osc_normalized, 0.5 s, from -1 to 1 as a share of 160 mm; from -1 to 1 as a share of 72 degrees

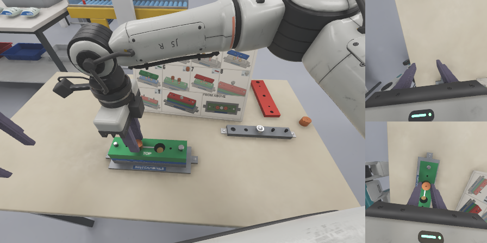R 397 73 90, 0 0 -100, 97 -24 0, 29. L 380 339 131, 0 0 -100, 97 -24 0, 70. Base. Camera 145 -13 466, 62 -11 -77, -18 -98 0

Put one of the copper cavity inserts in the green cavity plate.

[0.001, -0.001, -0.059, 0.000, 0.000, 0.000, 0.70, 0.000, 0.000, 0.000, 0.000, 0.000, 0.000, -0.09, 0.000, 0.000, 0.000]
